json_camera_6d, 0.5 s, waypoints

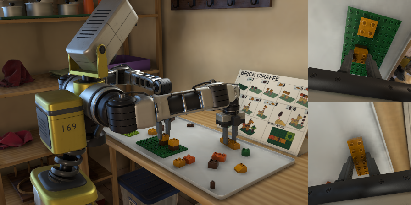R 312 156 1342, 4 96 27, 91 -14 38, 30. L 40 135 1351, 3 96 27, -81 19 -56, 30. Base. Camera 549, -3 -96 -27
{"right": {"position": [0.312, 0.156, 1.342], "rotation": [-0.402, -0.234, 0.885, 0.915, -0.142, 0.378], "gripper": 0.030}, "left": {"position": [0.040, 0.135, 1.351], "rotation": [0.590, 0.200, -0.782, -0.807, 0.186, -0.560], "gripper": 0.030}, "base": [0.000, 0.000, 0.000]}

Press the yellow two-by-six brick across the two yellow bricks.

{"right": {"position": [0.313, 0.158, 1.342], "rotation": [-0.402, -0.233, 0.885, 0.915, -0.138, 0.379], "gripper": 0.000}, "left": {"position": [0.041, 0.138, 1.351], "rotation": [0.590, 0.201, -0.782, -0.807, 0.186, -0.561], "gripper": 0.045}, "base": [0.000, 0.000, 0.000]}
